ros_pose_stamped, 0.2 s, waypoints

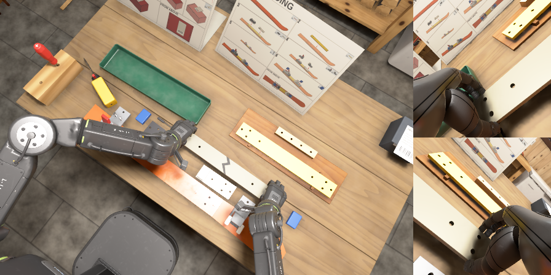R 622 -298 54, 1 0 -100, 100 1 1, 47, tips 13 11 105, 18 70 106, 4 70 106, -11 70 102, -23 66 92. L 622 22 54, 0 1 -100, -100 0 0, 47, tips 13 -11 105, 18 -70 106, 4 -71 105, -10 -70 102, -23 -66 92. Base. Camera 474 -145 972, 20 12 -97, 58 -81 2
right_pose: {position: {x: 0.6219, y: -0.2975, z: 0.0538}, orientation: {x: 0.705, y: 0.710, z: 0.004, w: 0.002}}
right_gripper: {position: 0.0469}
right_thumb: {thumb_x: 0.0128, thumb_y: 0.0105, thumb_z: 0.1047}
right_index: {index_x: 0.0176, index_y: 0.0698, index_z: 0.1055}
right_middle: {middle_x: 0.0036, middle_y: 0.0702, middle_z: 0.1055}
right_ring: {ring_x: -0.0108, ring_y: 0.0699, ring_z: 0.1022}
right_little: {little_x: -0.0229, little_y: 0.0659, little_z: 0.0920}
left_pose: {position: {x: 0.6216, y: 0.0225, z: 0.0540}, orientation: {x: -0.706, y: 0.708, z: 0.001, w: 0.003}}
left_gripper: {position: 0.0469}
left_thumb: {thumb_x: 0.0128, thumb_y: -0.0110, thumb_z: 0.1046}
left_index: {index_x: 0.0179, index_y: -0.0703, index_z: 0.1055}
left_middle: {middle_x: 0.0037, middle_y: -0.0707, middle_z: 0.1055}
left_ring: {ring_x: -0.0103, ring_y: -0.0704, ring_z: 0.1025}
left_little: {little_x: -0.0231, little_y: -0.0664, little_z: 0.0921}
base: {forward: 0.0000, left: 0.0000, turn_left: 0.000}

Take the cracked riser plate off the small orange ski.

right_pose: {position: {x: 0.6334, y: -0.3493, z: 0.0386}, orientation: {x: 0.708, y: 0.706, z: 0.007, w: 0.006}}
right_gripper: {position: 0.0323}
right_thumb: {thumb_x: 0.0138, thumb_y: 0.0318, thumb_z: 0.1008}
right_index: {index_x: 0.0168, index_y: 0.0574, index_z: 0.1044}
right_middle: {middle_x: 0.0039, middle_y: 0.0641, middle_z: 0.1045}
right_ring: {ring_x: -0.0107, ring_y: 0.0666, ring_z: 0.1021}
right_little: {little_x: -0.0228, little_y: 0.0658, little_z: 0.0920}
left_pose: {position: {x: 0.6315, y: -0.0305, z: 0.0392}, orientation: {x: -0.707, y: 0.707, z: -0.004, w: 0.004}}
left_gripper: {position: 0.0319}
left_thumb: {thumb_x: 0.0140, thumb_y: -0.0327, thumb_z: 0.1007}
left_index: {index_x: 0.0170, index_y: -0.0593, index_z: 0.1047}
left_middle: {middle_x: 0.0038, middle_y: -0.0636, middle_z: 0.1045}
left_ring: {ring_x: -0.0100, ring_y: -0.0666, ring_z: 0.1024}
left_little: {little_x: -0.0231, little_y: -0.0663, little_z: 0.0921}
base: {forward: 0.0000, left: 0.0002, turn_left: 0.000}
